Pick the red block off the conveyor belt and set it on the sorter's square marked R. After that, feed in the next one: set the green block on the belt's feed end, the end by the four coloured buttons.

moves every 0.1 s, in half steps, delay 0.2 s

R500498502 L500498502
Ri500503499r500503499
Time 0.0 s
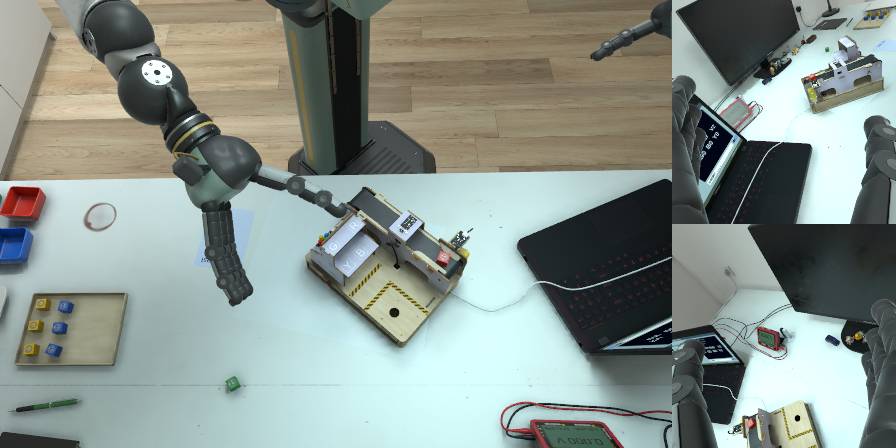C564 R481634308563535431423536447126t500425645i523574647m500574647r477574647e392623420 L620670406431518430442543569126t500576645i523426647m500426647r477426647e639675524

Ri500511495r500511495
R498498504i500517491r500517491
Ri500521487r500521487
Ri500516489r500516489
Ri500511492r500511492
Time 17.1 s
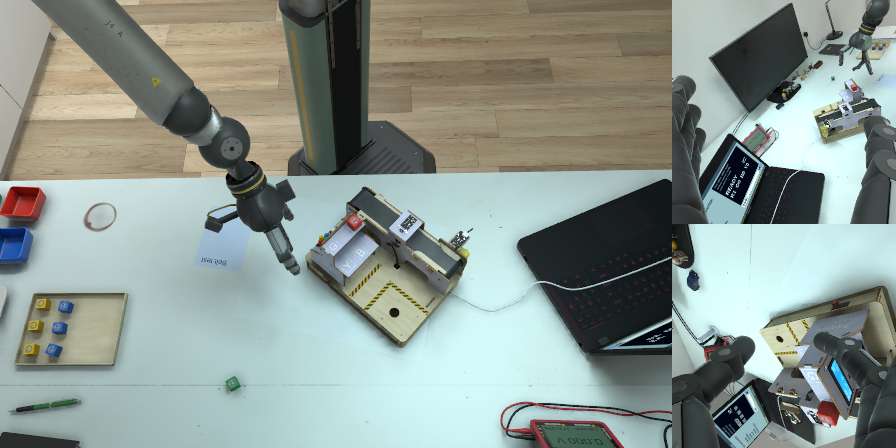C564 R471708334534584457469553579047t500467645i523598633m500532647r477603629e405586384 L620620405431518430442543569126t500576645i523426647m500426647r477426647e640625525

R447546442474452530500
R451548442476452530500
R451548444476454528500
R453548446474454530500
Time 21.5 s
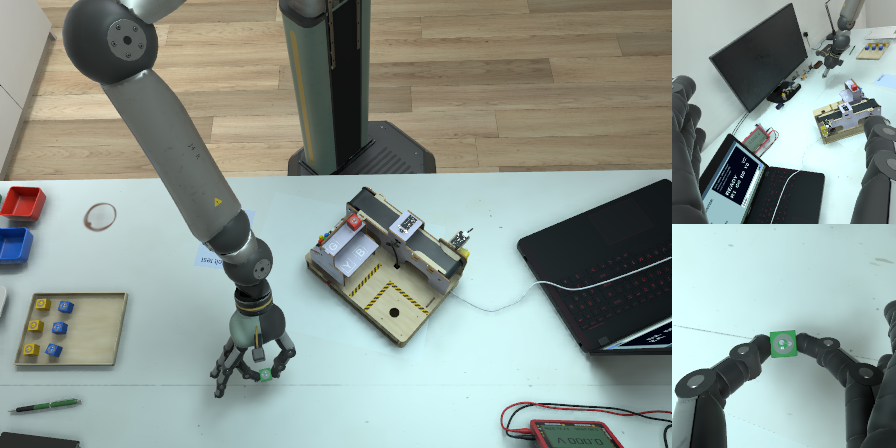C564 R466730294498583444403486482015t500483645i523579644m500515646r477586642e432605361 L620620405431518430442543569126t500576645i523426647m500426647r477426647e640625525

R582450563500524504500
R580452568500524504500
R576456572498524504500
R577460576498524504500
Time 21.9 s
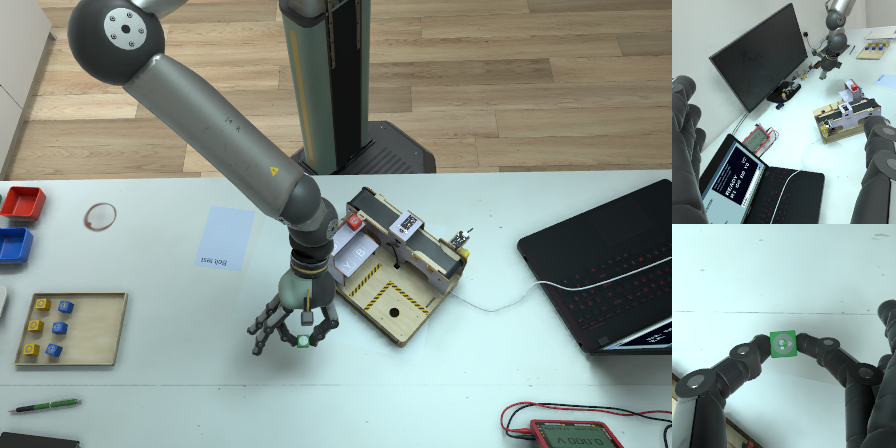C564 R481720305487583446402483497015t500483645i523577645m500515646r477587642e436604358 L620620405431518430442543569126t500576645i523426647m500426647r477426647e640625525

R571464576498524502500e606524471
R560470569496522502500e606514473
R547480560496518502500e610490475
R541484555498518500500e622458476
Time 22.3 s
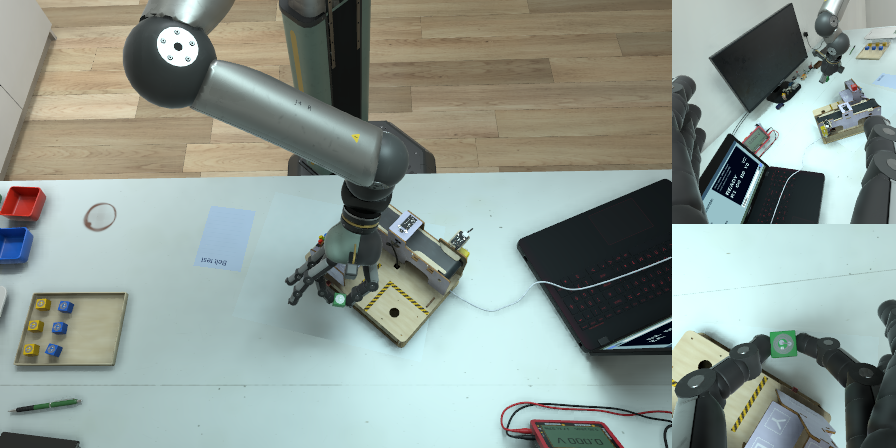C564 R496711321477582448403481513015t500483645i523577645m500515646r477587642e452608352 L620620405431518430442543569126t500576645i523426647m500426647r477426647e640625525

R543482563498520500500e649438484
R551480578496526500500e673442502
R552484592492530501500e678456521
R549492600490532499500e666474538
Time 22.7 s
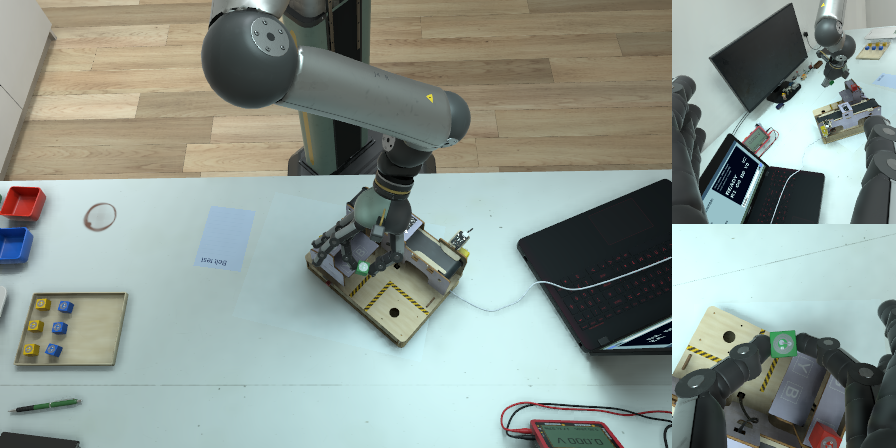C564 R508706336470581450406482528015t500483645i523577645m500515646r477587642e487597348 L620620405431518430442543569126t500576645i523426647m500426647r477426647e639625525

R537506601490534497500e643498550
R525524604490536495500e627512558
R508538592489534493500e607524561
R492544573489530493500e583528557
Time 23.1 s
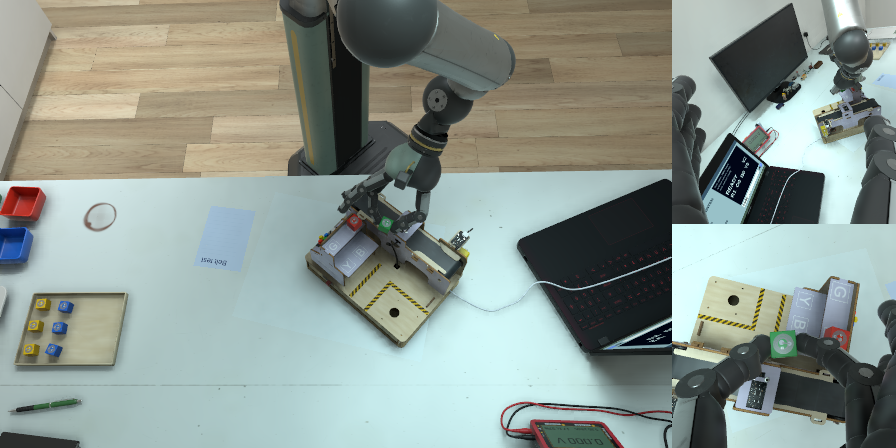C564 R516705354461579452413486547015t500483645i523577645m500515646r477587641e511594355 L621620406431518430442543569126t500576645i523426647m500426647r477426647e639625525

R484542551492524495500e551528540
R483536534494516495500
R486524519496510496500
hold
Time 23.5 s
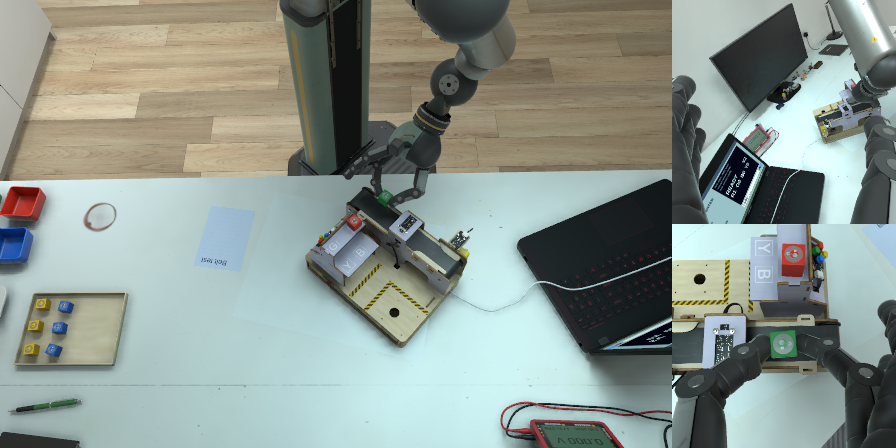C564 R516714370455577455425495566015t500483645i523577645m500515646r477587641e530600366 L621620406431518430442543569126t500576645i523426647m500426647r477426647e639625525

hold
hold
hold
hold
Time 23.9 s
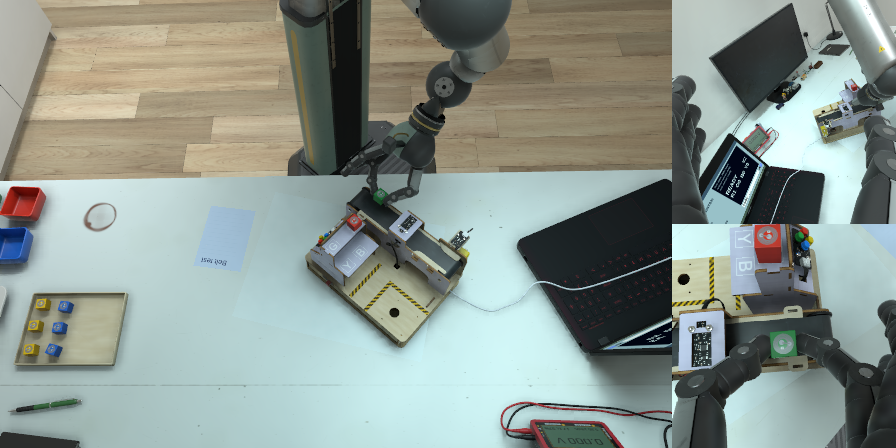C564 R515717373454577455428497569015t500483645i523577645m500515646r477587641e530603367 L621620406431518430442543569126t500576645i523426647m500426647r477426647e639625525

hold
R496500498
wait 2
R496500500
R492510499500496500500
R486520495502494498500
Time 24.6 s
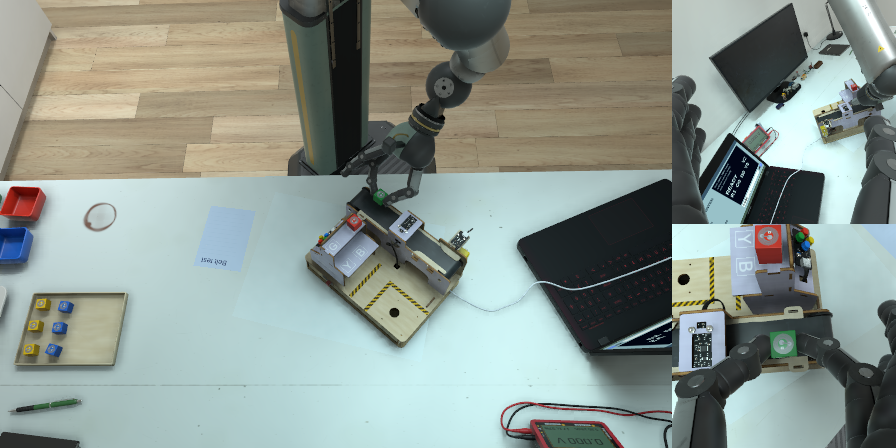C564 R514717372454577455428497569015t500483645i523577645m500515646r477587641e530603367 L621620406431518430442543569126t500576645i523426647m500426647r477426647e639625525

R486524495502494498500
R488524495
R492518495
R494510497
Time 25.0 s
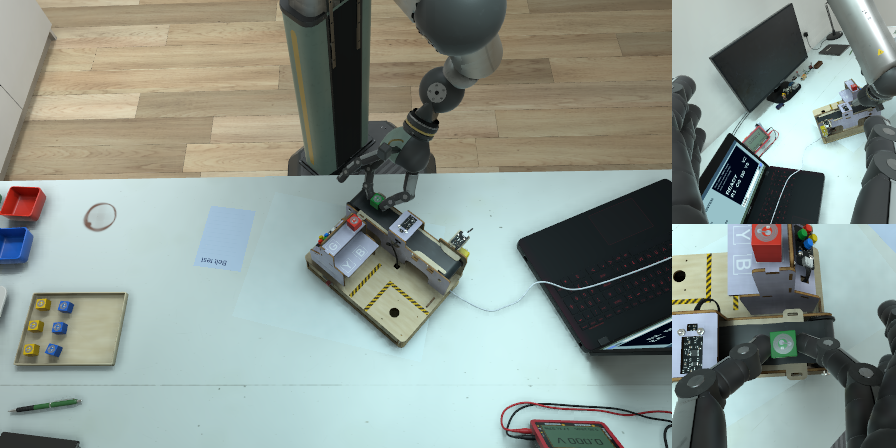C564 R512721371456577454426497567015t500483645i523577645m500515646r477587641e529607367 L621620406431518430442543569126t500576645i523426647m500426647r477426647e640625525

hold
hold
hold
R498500500t500505498m500494498r500501499
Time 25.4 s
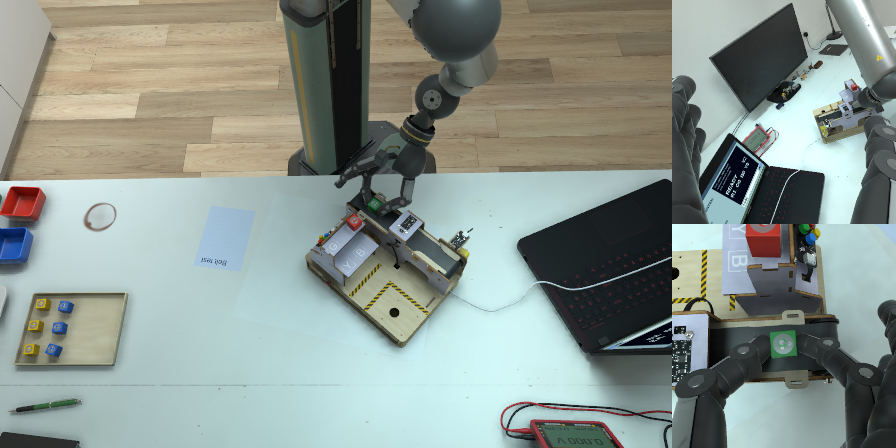C564 R512723371456577454425497567015t500483645i523577645m500515646r477587641e529608367 L621620406431518430442543569126t500576645i523426647m500426647r477426647e640625525

R498502500t500499500m500499500r500501500
Rm500501500
R498502500t500499500r500501499
Rt500499500m500501500
Rt500499500i500502499
Rt500495500i500503499m500505500
